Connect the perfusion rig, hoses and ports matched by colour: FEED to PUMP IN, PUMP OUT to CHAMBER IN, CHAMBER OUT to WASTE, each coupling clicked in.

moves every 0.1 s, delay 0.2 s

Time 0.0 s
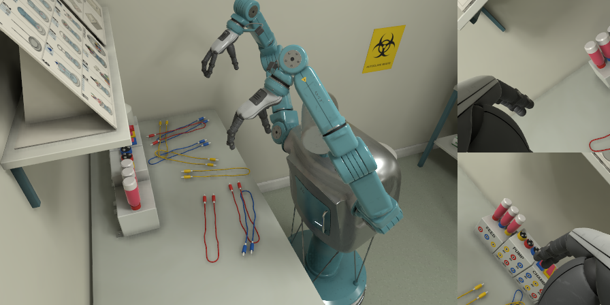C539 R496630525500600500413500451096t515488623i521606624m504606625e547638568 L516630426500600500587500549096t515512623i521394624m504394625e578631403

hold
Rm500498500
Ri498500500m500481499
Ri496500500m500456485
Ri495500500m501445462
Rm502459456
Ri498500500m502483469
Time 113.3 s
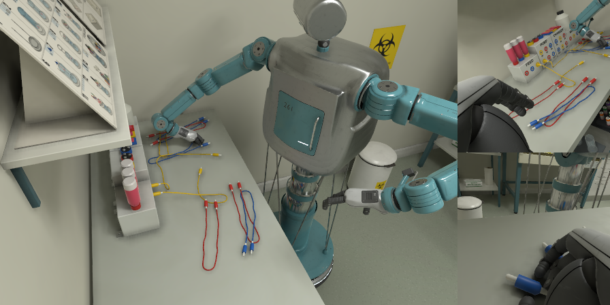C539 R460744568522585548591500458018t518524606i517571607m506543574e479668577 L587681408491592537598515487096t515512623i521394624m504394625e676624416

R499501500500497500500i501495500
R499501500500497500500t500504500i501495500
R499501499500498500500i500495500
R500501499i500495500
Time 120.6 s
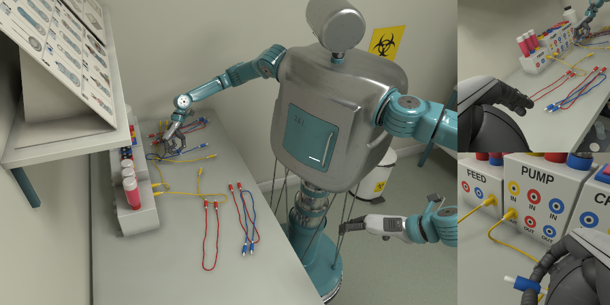C539 R446725522529586458408513463002t518534606i519556608m506545563e514666590 L593681386491592537598515487096t515512623i521394624m504394625e682624394

R490502487500542498500
R490503488500543498500
R490504488500543498500
R490504487500542498500
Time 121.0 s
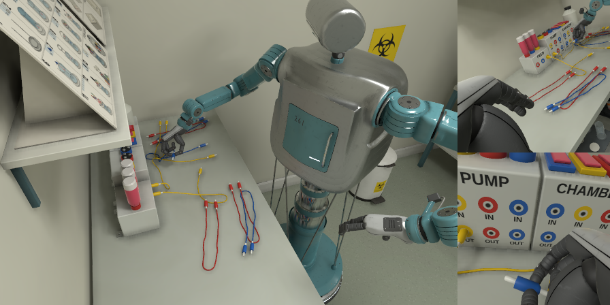C539 R442725516503585448403516520002t518534606i519556608m506545563e524683578 L593681386491592537598515487096t515512623i521394624m504394625e682624394

R490504486500542498500
R489507487500542498500
R488510487500541498500e489513437
R484514489500535499500
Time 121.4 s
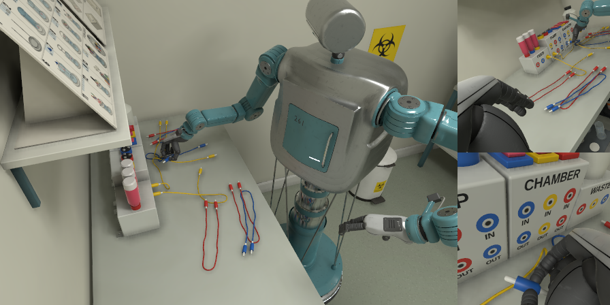C539 R437727510475585454433519571002t518534606i519556608m506545563e525696552 L593681386491593537598515487096t515512623i521394624m504394625e682624394

R482516491500528499500
R485515493500517499500
R489511495500508500500
R494506498t502517490i503485491m500500499
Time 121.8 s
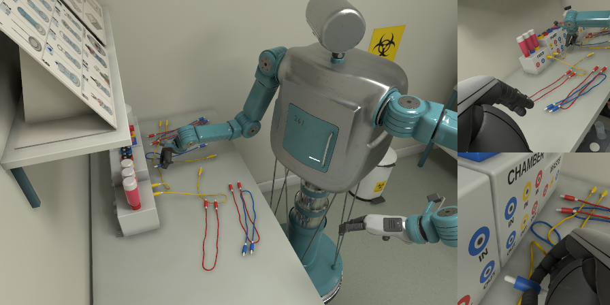C539 R429732506458585469472521594002t518534606i519556608m506545563e519697533 L593681386491592537598515487096t515512623i521394624m504394625e682624394

R498502500t501513493i502489494m500500498
R500500500500500500500t501509495i501492496m500500499
hold
Ri502492495
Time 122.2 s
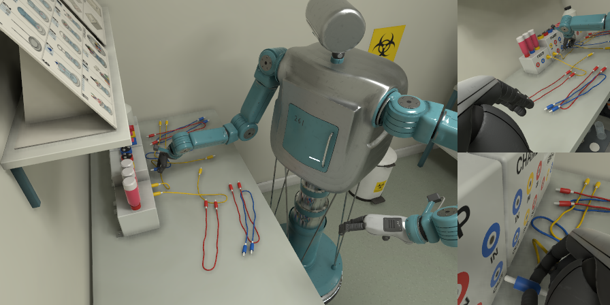C539 R427735506457585470476521595002t517534607i518556608m506545562e518696531 L593681386491592537598515487096t515512623i521394624m504394625e682624394

hold
hold
R497500501500499499500
R493499500501498498500
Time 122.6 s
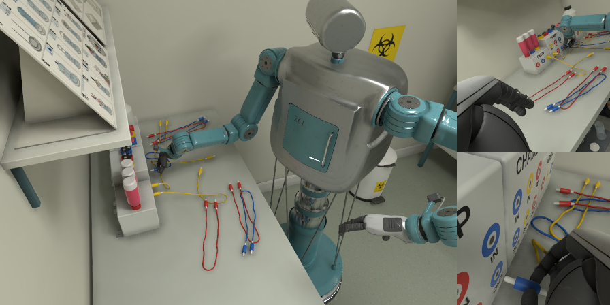C539 R427735505457585470476521595002t518534606i519557608m506545562e518696531 L593681386491592537598515487096t515512623i521394624m504394625e682624394

R492499499
R493500498
R494500498
R494499498
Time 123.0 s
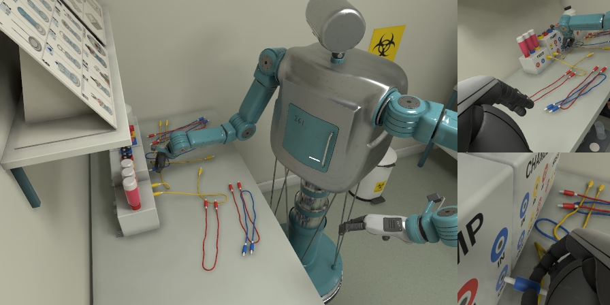C539 R425735505459586471475520595002t518534606i519557608m506545562e515695530 L593681386491592537598515487096t515512623i521394624m504394625e682624394

Rt502510494i501490495m500500501
Rt502512493i501489494
Rt503514492i502487493
Rt503516491i503485492
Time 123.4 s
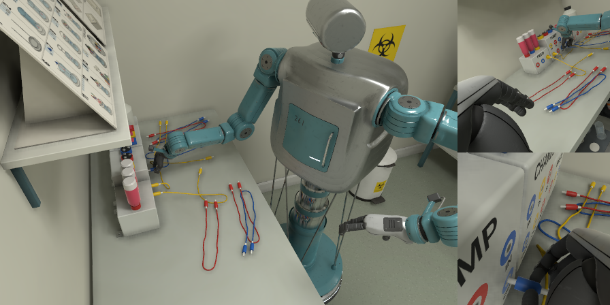C539 R424734505459586471475520595002t517534606i518557608m506545562e514695530 L593681386491592537598515487096t515512623i521394624m504394625e682624394

Rt503518490i503484490
R497499498t504525483i504477483
R495499496499501501500t505528479i506474479
R493499495499502502500t505529478
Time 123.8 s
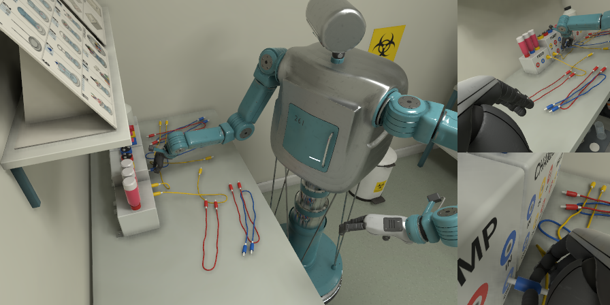C539 R424734505459586471475520595002t517534606i519557608m506545563e514695530 L593681386491592537598515487096t515512623i521394624m504394625e682624394

R491498495
R491498495i507473478
R489496494
R487496494
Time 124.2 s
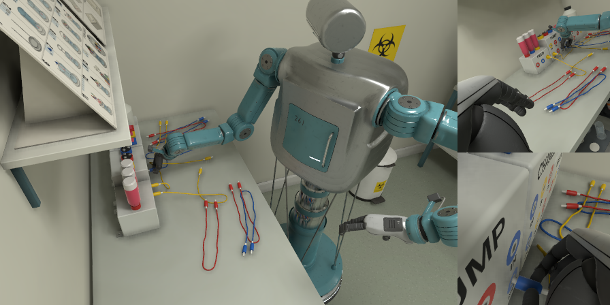C539 R422734504458586471477520595001t516536606i518557608m506545563e513694528 L593681386491592537598515487096t515512623i521394624m504394625e682624394

R486496494
R487496494
hold
R493497496
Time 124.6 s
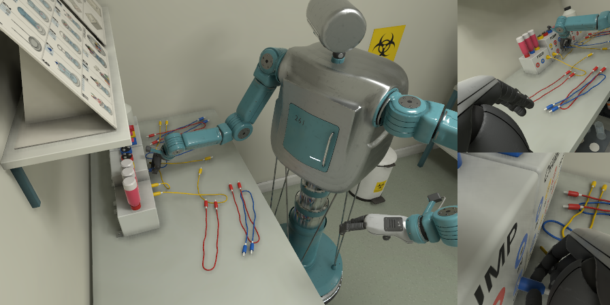C539 R420734503458586471477520595000t514536605i518558608m506545563e511693527 L593681386491592537598515487096t515512623i521394624m504394625e682624394

R497499498
R500500500
R502500501
R502501501
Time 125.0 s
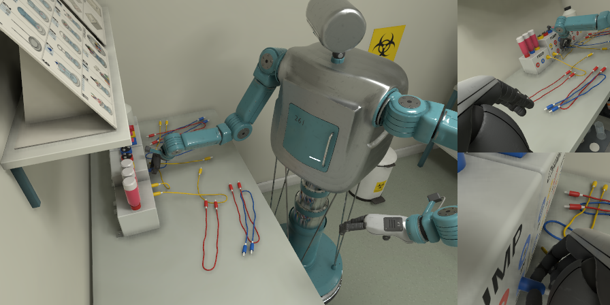C539 R421734503457586471477521595000t514536605i518558608m506545563e512694527 L593681386491592537598515487096t515512623i521394624m504394625e682624394

Rt507526480i507473478
Rt506523484i506476482m500500499
Rt505520487i505479486m500501498
Rt504518489i504481488
Rt504516491i504484490m500500499
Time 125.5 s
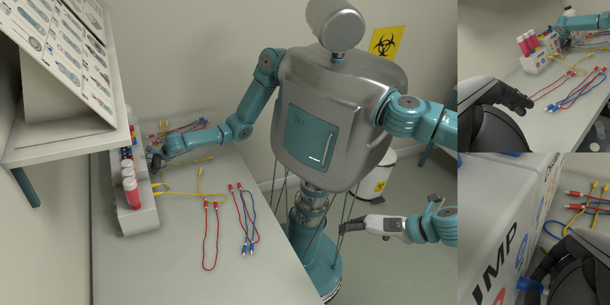C539 R421734503457585471476521595000t515536606i518557608m506545562e512694528 L593681386491592537598515487096t515512623i521394624m504394625e682624394

R500501500t501507497i501493497m500499501
R499501499t500500499i500501500
R499501499t500499500
R500500500t500499500i500502500
R503498501t501498500i500502500
R508494503t500495500i499505500m500500501
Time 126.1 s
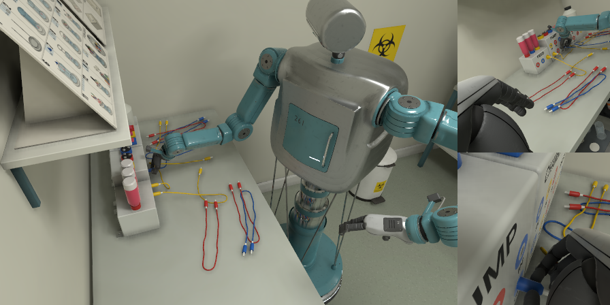C539 R421734504457586471476521595003t515534606i518559609m506545562e512694528 L593681386491592537598515487096t515512623i521394624m504394625e682624394

R513488506501498500500t501493500i499507499m500499506e509505512
R516484510501497501500t501496500i499505499m500499508e511505518
R513484520502494501500t502499500i500502499m500499508
R507487532503491502500m500500506
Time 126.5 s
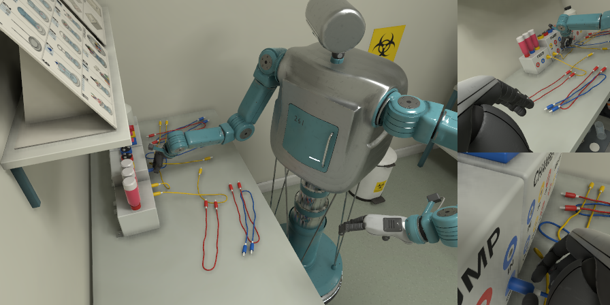C539 R425731505458586471475520595012t516528606i517565608m506544565e516695532 L593681386491592537598515487096t515512623i521394624m504394625e682624394

R500492546504490502500m500500504
R494496556504489503500
R490498561504489503500
R489501562504489503500m500500501e509487551
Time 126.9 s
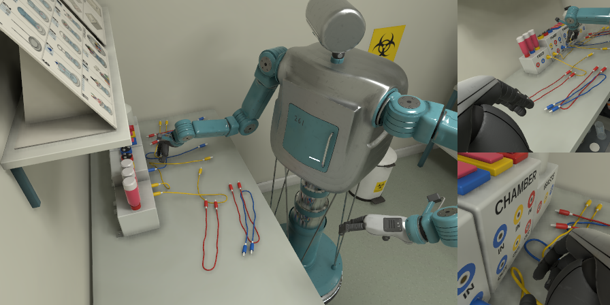C539 R427726521459586469463515592012t517528606i517566607m506544573e520695549 L593681386491592537598515487096t515512623i521394624m504394625e682624394

R489504562504489503500e509483549
R490507562503488504500e510481544
R490510559503489504500e508481538
R490513554503489504500
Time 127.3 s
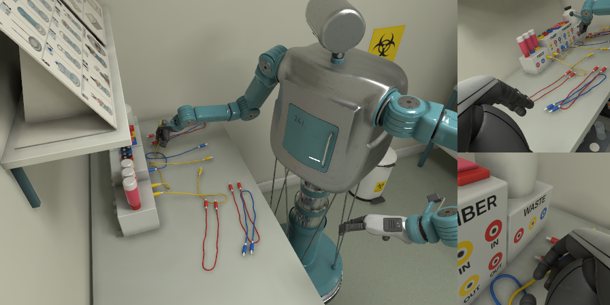C539 R422727546460586467447508585012t517528606i518566607m506544574e524689569 L593681386491592537598515487096t515512623i521394624m504394625e682624394

R491516540503490503500
R492518525502492503500
R495517511502495502500
R497513502
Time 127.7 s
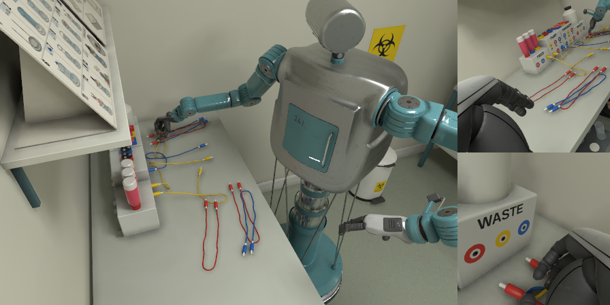C539 R418732565461585465436503576012t517528606i518566607m506544574e525683578 L593681386491592537598515487096t515512623i521394624m504394625e682624394

R499508499
R500504499
hold
hold
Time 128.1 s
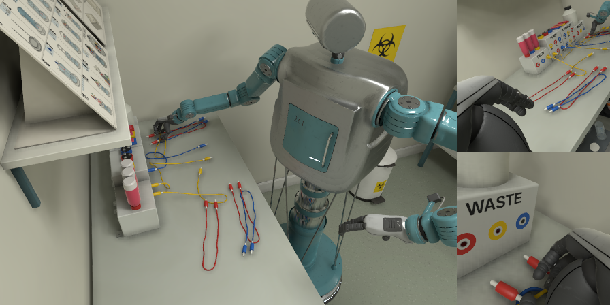C539 R417738567461585464432500573012t517528606i518566607m506544574e523683577 L593681386491592537598515487096t515512623i521394624m504394625e682624394

R500501496500509501500
R500502492500517501500
R497505491500514500500
R494509494
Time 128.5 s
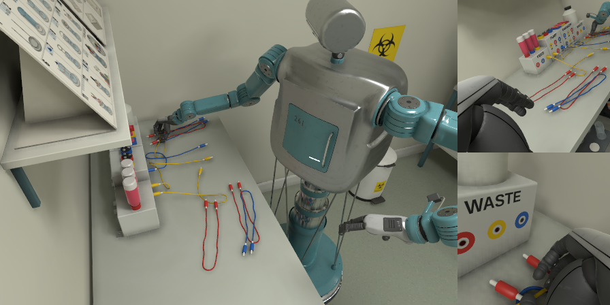C539 R417738567460585466435500576012t517528606i518566607m506544574e524685575 L593681386491592537598515487096t515512623i521394624m504394625e682624394

R493512496
R493512496
R494509496
R496506497
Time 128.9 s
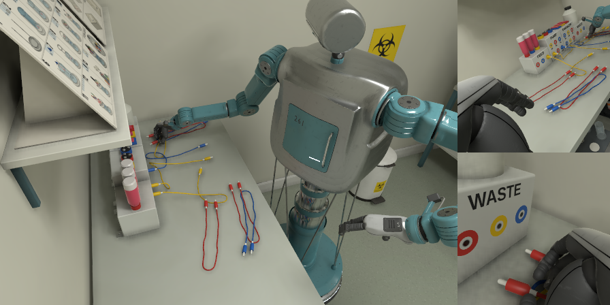C539 R415741564456585471445500584012t517528606i518566607m506544574e522689566 L593681386491592537598515487096t515512623i521394624m504394625e682624394

R498504498
hold
hold
Rt500499502
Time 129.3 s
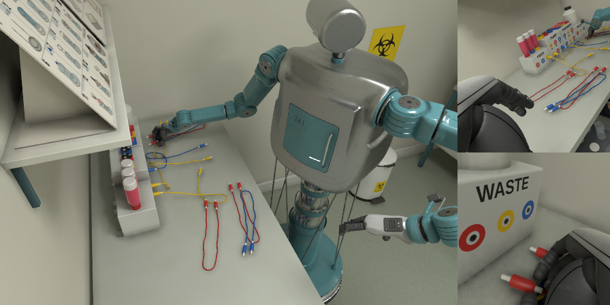C539 R413743563456585471445500584011t517529605i518566607m506544574e520690564 L593681386491592537598515487096t515512623i521394624m504394625e682624394

Ri500499500
R498503499t500504501i500495500
R496503497
Ri500495500
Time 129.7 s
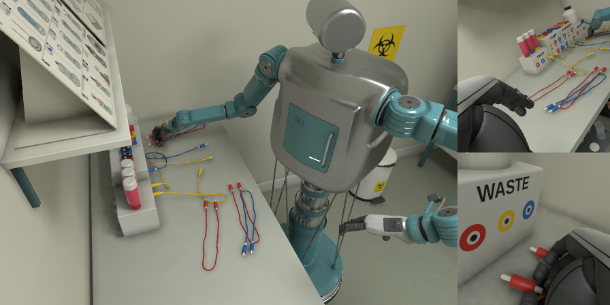C539 R413743563456585471445500584010t517529606i518565607m506544574e519690564 L593681386491592537598515487096t515512623i521394624m504394625e682624394

R498503498i501495500
Rt500501501i501495500
Ri501495500
R500503500t500501500i500497498
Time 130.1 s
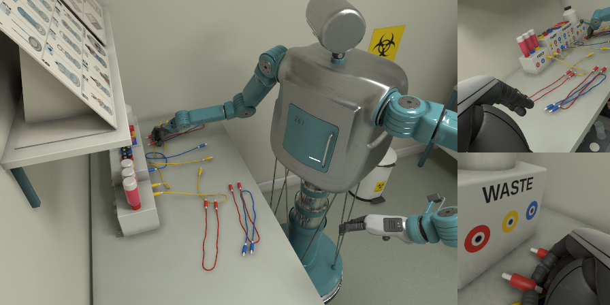C539 R412743562456585471445500584003t517533605i518559608m507544574e518690563 L593681386491592537598515487096t515512623i521394624m504394625e682624394

Rt501506498i501492496m500500497
R500499500t501511496i502489494
R500493500i502489494m500500497e501497506
R499486500t501511495i502489494m500500497
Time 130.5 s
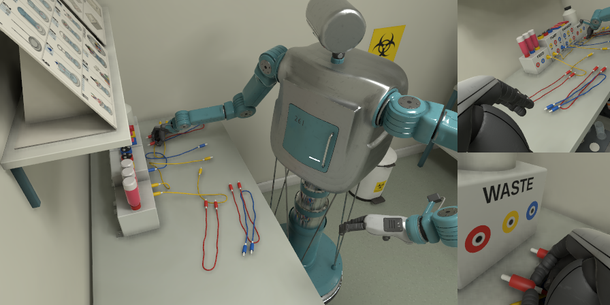C539 R412743562456585471445500584002t518534605i518557608m507544572e519690563 L593681386491592537598515487096t515512623i521394624m504394625e682624394

R500481500t501512494i502489494m500500497
R500485500m500500497
R500493500
Rm500500497
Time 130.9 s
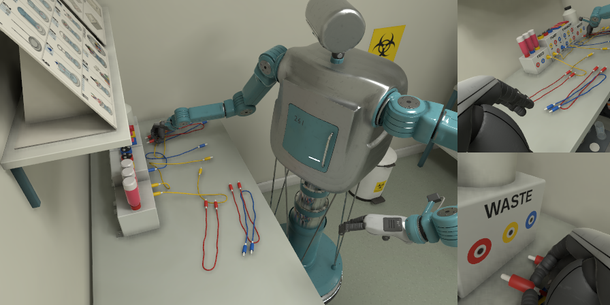C539 R412738562456585471445500584001t517534606i518557608m507544569e519688566 L593681386491592537598515487096t515512623i521394624m504394625e682624394

hold
hold
R505503493m500501497
R508507487
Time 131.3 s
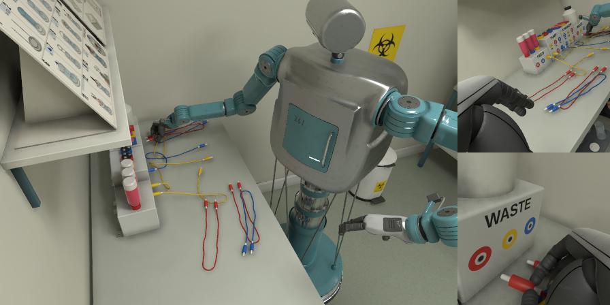C539 R412737562456585471445500584001t517534606i518557608m507544565e519688566 L593681386491592537598515487096t515512623i521394624m504394625e682624394

R509510487
R506510490
R503512495
R501512498
